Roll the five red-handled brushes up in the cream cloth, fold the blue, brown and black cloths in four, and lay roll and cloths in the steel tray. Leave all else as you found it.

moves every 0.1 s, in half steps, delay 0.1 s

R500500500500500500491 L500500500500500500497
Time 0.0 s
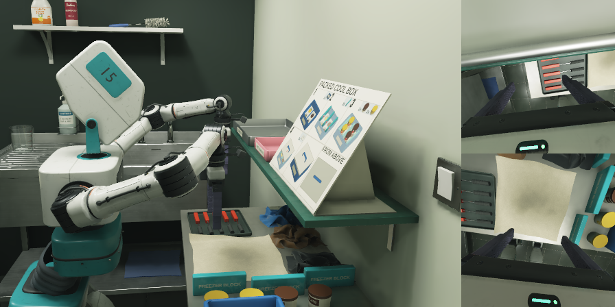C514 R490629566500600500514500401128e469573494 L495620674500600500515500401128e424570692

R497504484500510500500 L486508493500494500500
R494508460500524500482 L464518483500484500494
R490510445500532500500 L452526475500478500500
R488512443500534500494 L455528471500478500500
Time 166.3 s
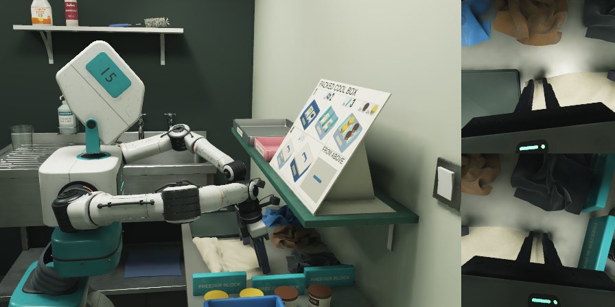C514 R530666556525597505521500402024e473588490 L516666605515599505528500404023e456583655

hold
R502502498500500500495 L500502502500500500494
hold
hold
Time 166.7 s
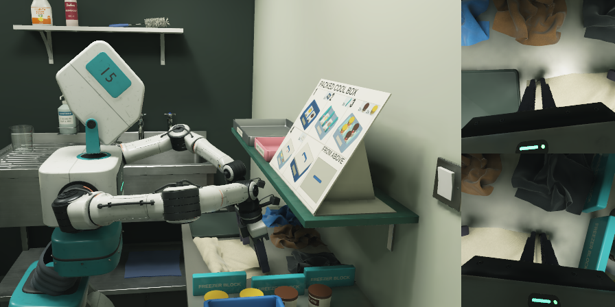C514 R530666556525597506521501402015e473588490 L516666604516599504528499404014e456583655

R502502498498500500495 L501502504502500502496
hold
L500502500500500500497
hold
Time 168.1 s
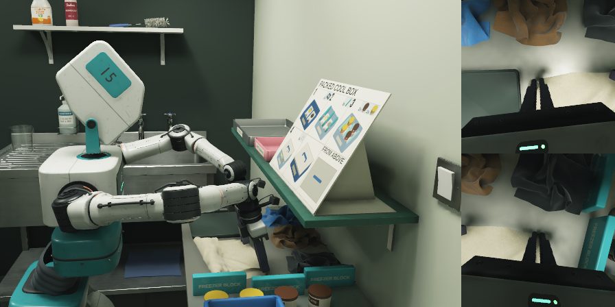C514 R530666556526597505521500402009e473588490 L517666604515599504528500404002e456583655

L500502500500500500505
R502502498500500500504
R502502498500500500495 L501502504502500500495
hold
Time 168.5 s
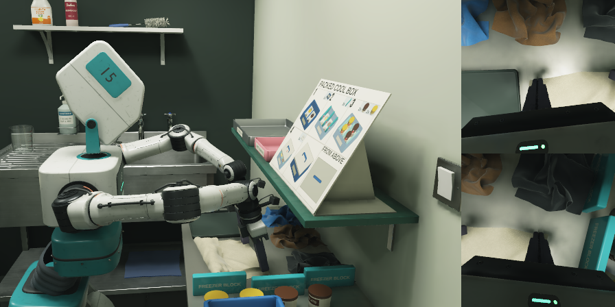C514 R530666556525597506521501402003e473588490 L517666604515599504528499404005e456583655

L500502502
hold
hold
hold
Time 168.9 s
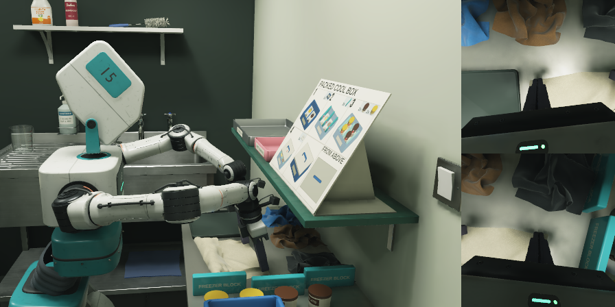C514 R529666556525597506521501402002e473588490 L517666604516599504528500404001e456583655

hold
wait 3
R497490496500498498500 L494492501502500498500
R491480496499498496500 L489480498503500495500
R487468497499498494500 L485468495503500493500
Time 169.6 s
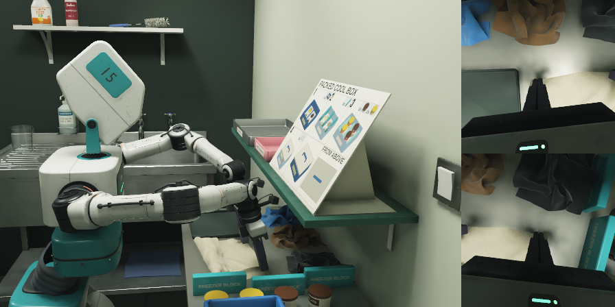C514 R529665556526596507522501402002e472588489 L516665604517598504528500404001e455583655

R485464495499498494500 L482460493502500491500e487464505
R483464495501496496500 L482460493502500491500e485462505
R481468496502496498500 L480464492503500493500
R477472497501498496500 L476468493503500493500
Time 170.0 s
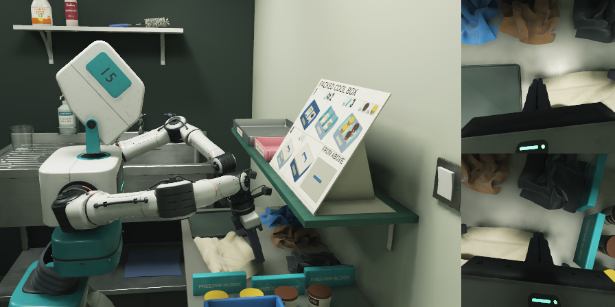C514 R525657555530595508524500403002e469583484 L511656602523597506528500404001e452574657

R474474495501500496500 L472470492503500493500
R470474494501500496500 L467472490503500493500
R467476490501500496500 L465474489503500493500
R467480490 L463476489501500494500
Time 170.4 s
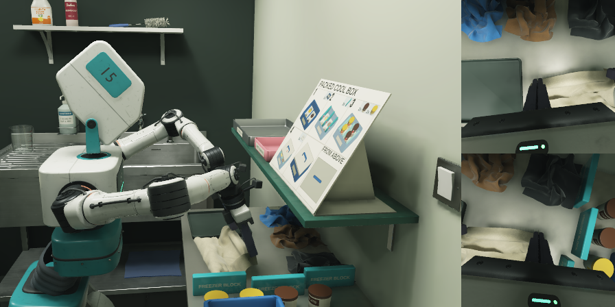C514 R519652554533594508524500403002e467581481 L506651600528596508528500404001e450570657

R467484490502500498500 L463480489501500494500
R465490491502500498500 L463488489501500496500
R465494489500500498500e484488481 L463492489503500495500
R465494489500500498500 L463494489503500495500
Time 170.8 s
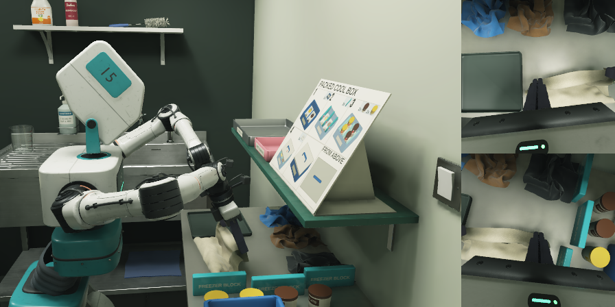C514 R512649552535593509524501403002e463580475 L497647598532594509528500404001e447565658

R465494491500500498500 L463494489501500494500
R465498491502500498500 L463496489501500496500e486478493
R465498491501500496500 L463498489501500496500e488478490
R465502489 L463502489501500496500
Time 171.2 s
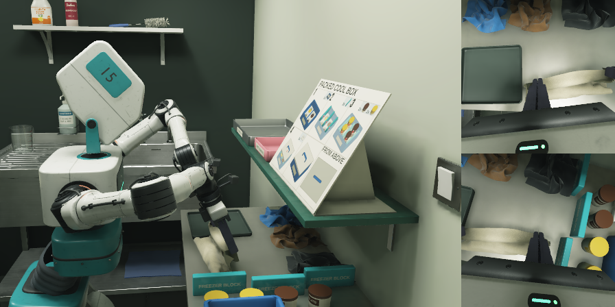C514 R503648549538592510524500403002e459578470 L488646595537592511528500404001e443559656

R465506491 L463506491501500496500
R467512490500500498500 L465512491501500496500
R467514490 L467516489501500496500
R467518490502500498500 L469518490502500498500
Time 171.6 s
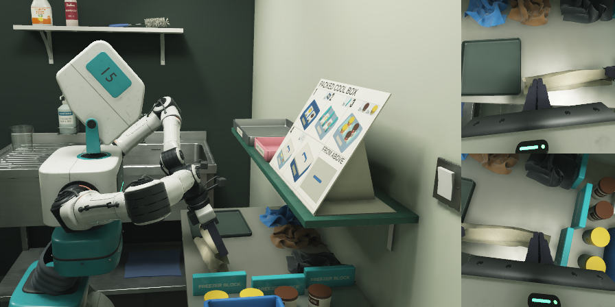C514 R497649547540591510524500403002e457579467 L482648593540591511528500404001e443558655

R472520492 L472520492502500498500
R474522493 L472524494502500498500
R474524493500500500500 L474526493502500498500
R476528493 L476530493500500498500
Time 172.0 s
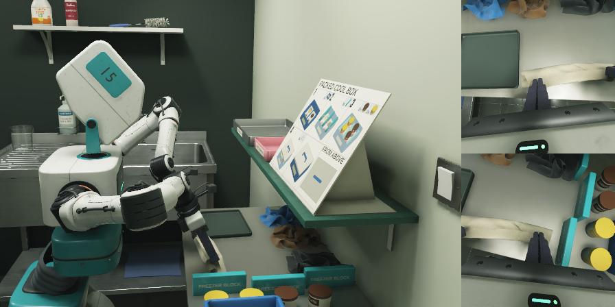C514 R491654546541591511524500403002e456581465 L476653592542590513528500404001e444557650

R478528494 L478530494499500496500
R483522497 L483526495
R489516496e500502500 L489518496502500498500
R495510497e498496500 L496510499
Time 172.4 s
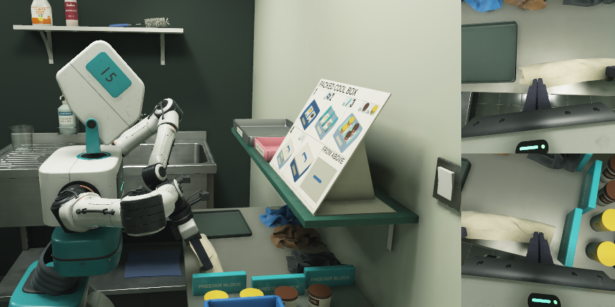C514 R487659545541591511524500403002e455584463 L471658590545589513528499404001e446558646

R498506498 L498504500
hold
hold
hold
R500504500498500500510 L500502502500500500510
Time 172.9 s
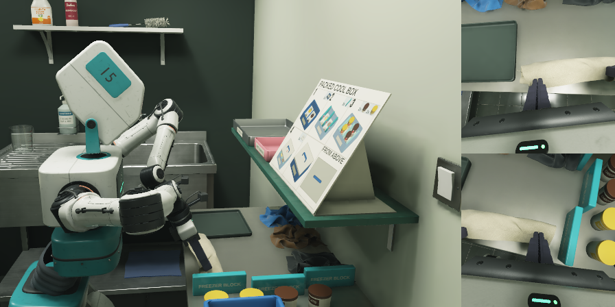C514 R486659544541590511524501403002e455583463 L471659590545588513528500404001e446558644

R500504500498500500509 L500502500500500500509
R500502500 L500502500
R498500500500500502508 L500500500500500502515
R498496500 L498498498
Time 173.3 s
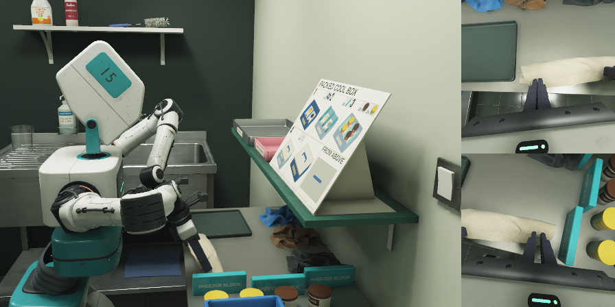C514 R486659544541591511524500403011e455583464 L471659590545588513528500404001e446558644

R498496498500500500507 L496498499500500500517
R496494499498500500500 L494496499
R492492500498500502500 L490494500500502500519
R489492498499500504500 L486492501
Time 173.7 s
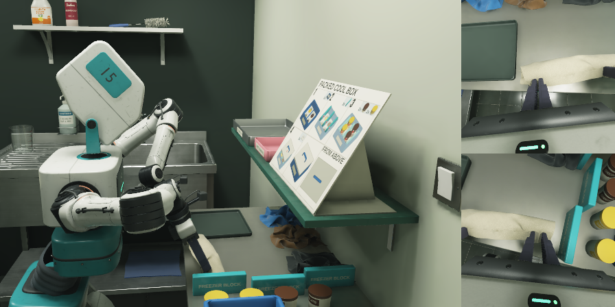C514 R485658544540591510524500403018e455582464 L470658590545588513528500404016e446558644

R489492496499500506504 L485490499
R491490498 L487488499e491486498
R495488497499502504505 L490488502500498502506
R497486495500512510500 L495486507496488509500
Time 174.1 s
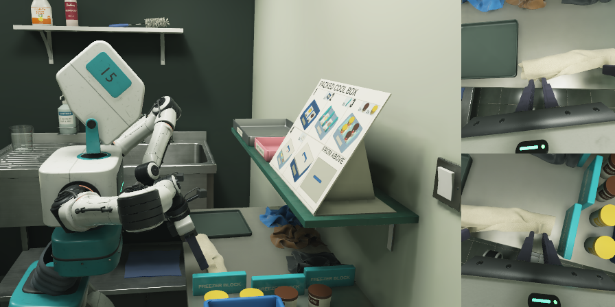C514 R483656544537592509524500403027e454581463 L467656590545588513528500404027e444556644

R503482493499524515504 L502482512491480516505
R505476493499530516500 L506476517490476519500
R504472491499530516505 L506474521492474518504
R504472491499530516500 L506474521492474518500
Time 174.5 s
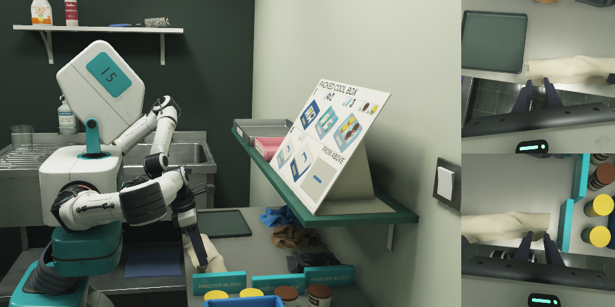C514 R483652542528596503507502400036e455579465 L467651593533593513542498409035e443556651

R506474491499530516504 L508476519492476518505
R505480493499528516500 L508482517492476518500
R503486495499526515500 L504488511492476518500
R502494498500518508500 L501494506494484511500
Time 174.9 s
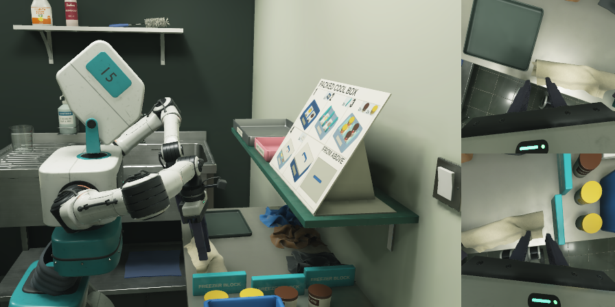C514 R484646540515599497482500402040e457576469 L468646597515598511560500420040e442560660

R500498500
hold
hold
hold
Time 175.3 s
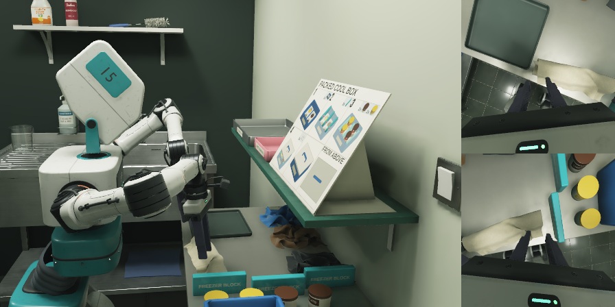C514 R484646540514599497479500402040e457576469 L468646597513599511562500422040e442560661

R501494487500496502500 L504500497502488498503
R505488476500492502500 L507500494504474497506
R507482466502490502500e476502472 L511500492505468497500e503486465
R506478462503490504500 L512500491504468497509e502488463
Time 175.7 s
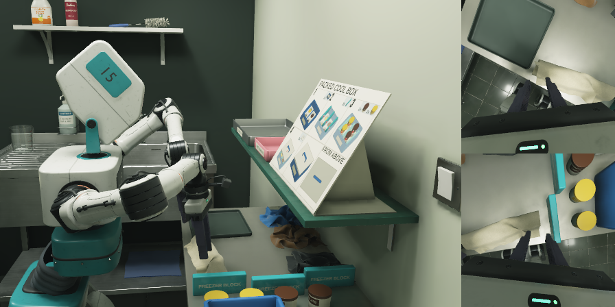C514 R485644537513599498483500401040e455576467 L469646597513598514572500430046e443559658

R506476460501492504500 L514498491504468497500
R507476458500492502500 L514500491504468497503
R507476458500490502500 L514500489504468497500
R507476456500490502500 L514500489504468497504
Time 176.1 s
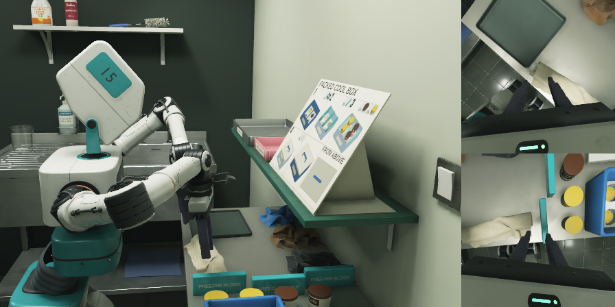C514 R487639528511599500490501401040e449578460 L473646595511597520586501450052e444557650

R507480458501490504500 L516500488504468497500
R506484462501492504500 L514500487504468497500
R507488464498492502500 L513502483505470497500
R507490466498490500500 L514504481508470498505
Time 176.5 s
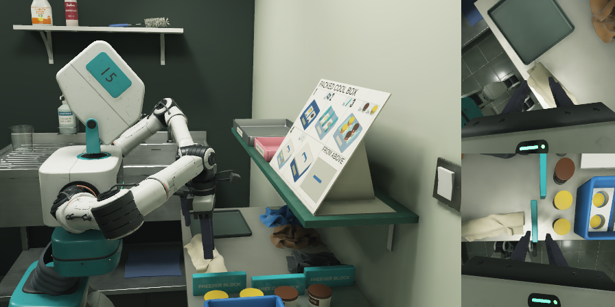C514 R488634518508600502498502400040e444581454 L476646591507596526597500475056e446558640

R507490466498490498500 L516508478510470500500
R505490464498492498500 L517512476510470500503
R505492466500492500500 L517514474510470500500
R506492468500492500500e483504489 L517514474508472498500
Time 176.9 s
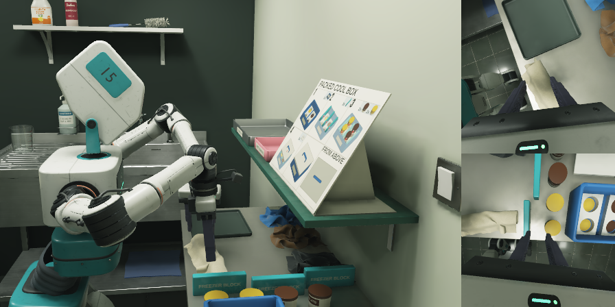C514 R489633511509600501504501400040e441583452 L479648587500594533600502495064e448561631

R504496481e489498494 L511510483504484499500
R501498494498498500500 Le513522501
L502502500500498500503e517528513
R502498491500496500500 L507508492504488499500e514528489
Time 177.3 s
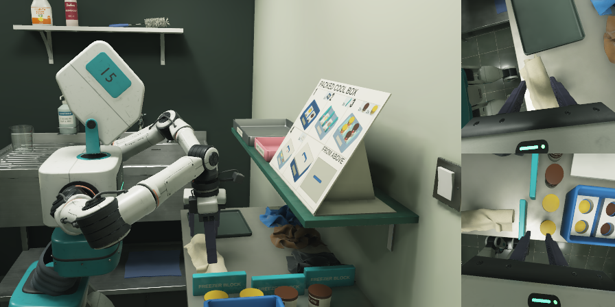C514 R490632508508600501507501400040e439583450 L481650584496593536600502506067e452568625

R503496483500494500500 L509514484508478498500e509528465
R503498485 L505510487506484499500e510528478
Le511526502
R500500500500498500500 L502500502500498500503e512526510
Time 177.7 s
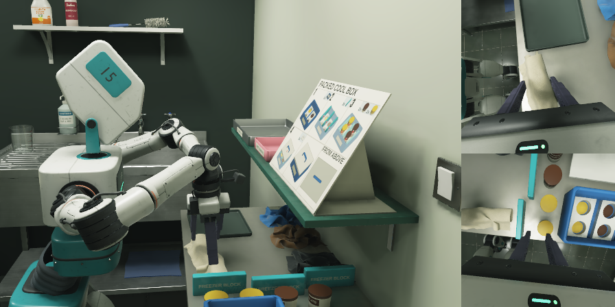C514 R491631505508600502510501401040e438584449 L482651582493592539599501517067e454574621

R500498498500496498500 L504508497504488499500e509526494
R501498494498494498500 L505514493506478499500
R501500494498494500500 L501518494506484501500
L500522498
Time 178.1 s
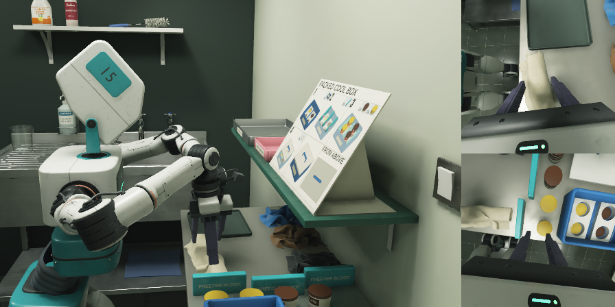C514 R491631504509600501514500401040e437584449 L483654581488591541596500528070e456579618

R500500500 L500524500
L500524502
L500526500
L500526500
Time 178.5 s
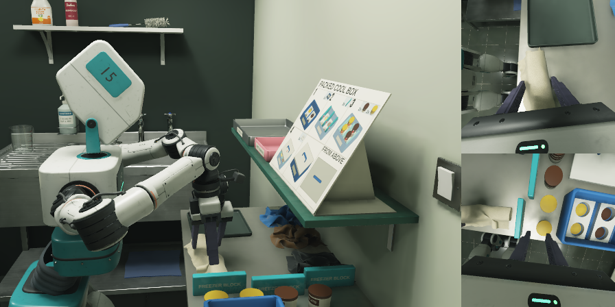C514 R491631504509600501514500401040e437584449 L483659581488590541596500528070e456581618

L500524500
L500522500
L500518500
L500514500
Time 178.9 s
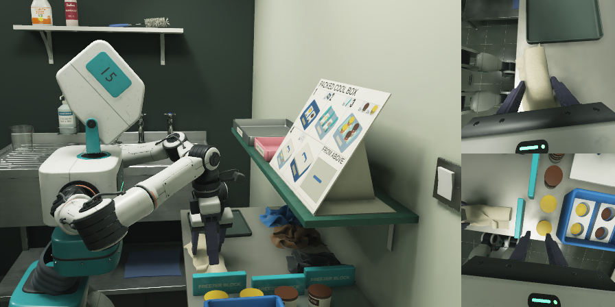C514 R491631504509600501514500401040e437584449 L483664581488590541596500528070e457584618

hold
hold
hold
L500500500500498500495
hold
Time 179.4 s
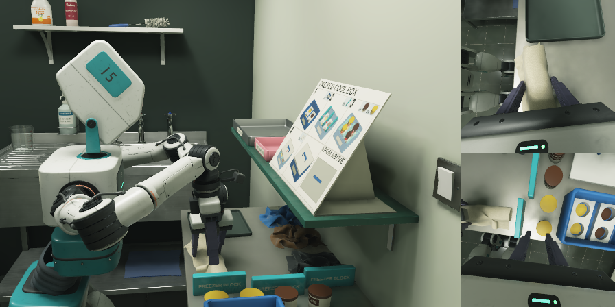C514 R491631504509600501514500401040e437584449 L483665581488590541596500528070e457585618

hold
hold
hold
hold
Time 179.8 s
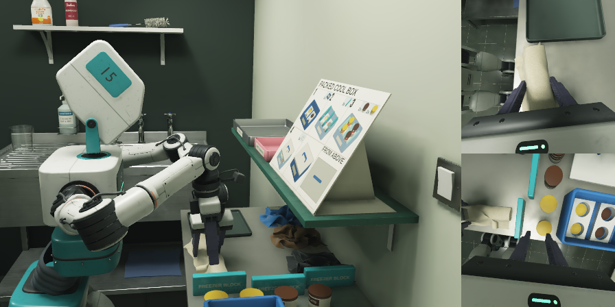C514 R491631504509600501514500401040e437584449 L483665581488590541596500528065e457585617

L500500500500500500495
hold
hold
hold
L500500500500500498496
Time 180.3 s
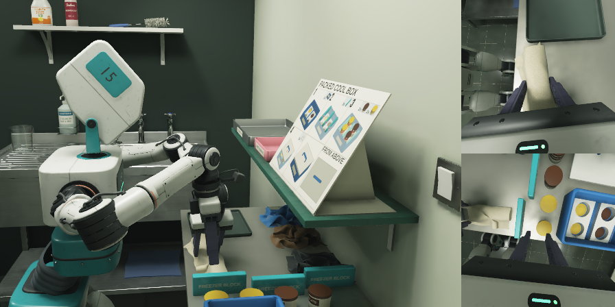C514 R491631504509600501514500401040e437584449 L483665581488590541596500528060e457585617

hold
hold
hold
hold
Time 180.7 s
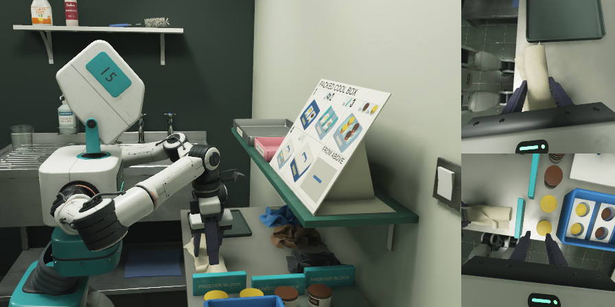C514 R491631504509600501514500401040e437584449 L483665581489591541596499528056e457584618

hold
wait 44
L500500500500500500495
hold
hold
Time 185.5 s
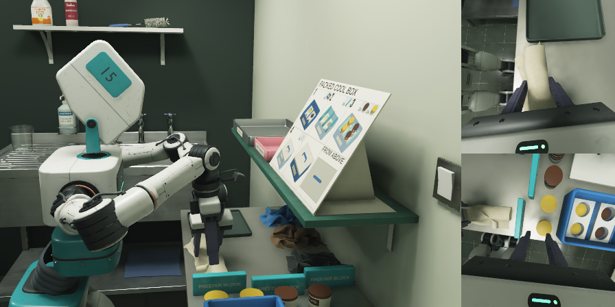C514 R491631504509600501514500401040e437584449 L483665581488591541596499528056e457585618

hold
L502500500500500500496
hold
L500500500500500500495
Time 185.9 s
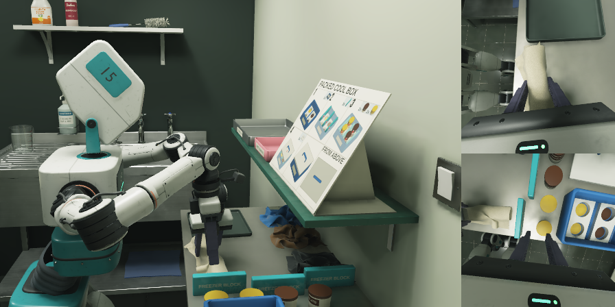C514 R491631504509600501514500401040e437584449 L483665581488591541596499528050e457585618

hold
L500502500500500500500
hold
hold
